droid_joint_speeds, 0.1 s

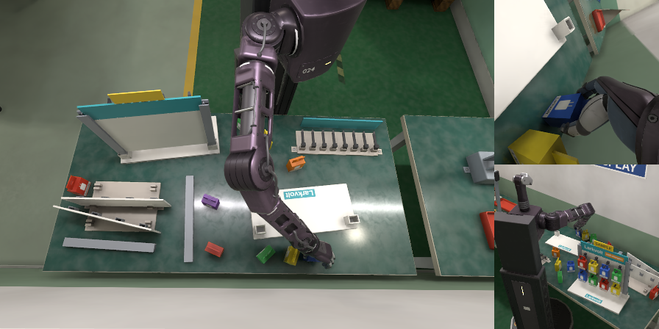R joints 83 33 -136 71 42 0 27, 593 -176 53, 33 -18 -93, 47 88 -1, 50, tips 13 8 105, 18 70 106, 3 70 106, -10 64 102, -23 67 92. Torso joints 675. Base. Camera 485 -410 920, -30 18 -94, 42 91 4

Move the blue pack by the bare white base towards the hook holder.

[0.30, 0.07, -0.09, 0.34, 0.05, -0.16, 0.05, 0.58, 0.000, 0.000, 0.000, 0.000, 0.000, 0.000, 0.000, -0.017, -0.009, 0.000, 0.000, 0.000, -0.001, -0.011, 0.000, 0.000, 0.000, 0.000, 0.00]
